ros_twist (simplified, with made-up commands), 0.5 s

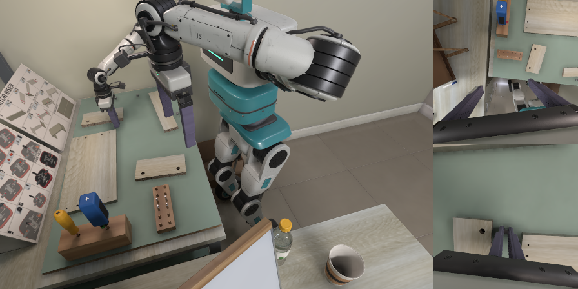R 508 -392 788, 0 -1 -100, 31 95 0, 13. L 382 220 1142, 0 0 -100, 0 -100 0, 128. Base. Camera 525 693 1534, -34 -64 -69, -87 50 -4

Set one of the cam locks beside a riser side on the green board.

right_twist: {linear: {x: -0.004, y: 0.010, z: 0.047}, angular: {x: 0.00, y: 0.00, z: -0.09}}
right_gripper: {position: 0.000}
left_twist: {linear: {x: 0.000, y: 0.000, z: 0.000}, angular: {x: 0.00, y: 0.00, z: 0.00}}
left_gripper: {position: 0.128}
cmd_vel: {linear: {x: 0.000, y: 0.000}, angular: {z: 0.000}}
